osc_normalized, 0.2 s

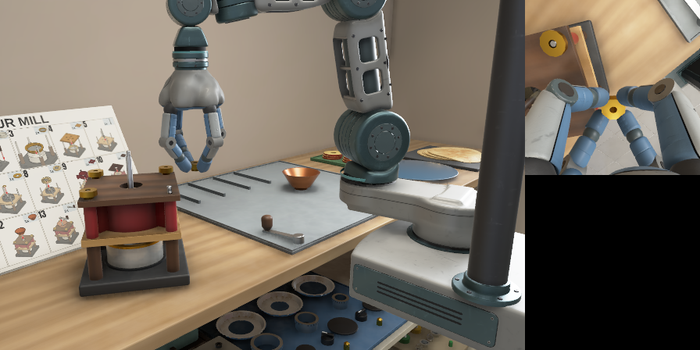R 397 318 205, 0 -1 -100, -100 -1 0, 20, tips 0 -18 156, 20 0 157, 0 21 157, -19 0 157. Base. Camera -265 817 397, 68 -69 -26, -71 -70 0

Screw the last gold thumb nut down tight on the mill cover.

[-0.050, 0.246, 0.058, -0.004, 0.015, 0.516, 0.93, 0.000, 0.000, 0.000, 0.000, 0.000, 0.000, 0.000, 0.000, 0.000, 0.000, 0.000, 0.000, 0.000, 0.000, 0.000]
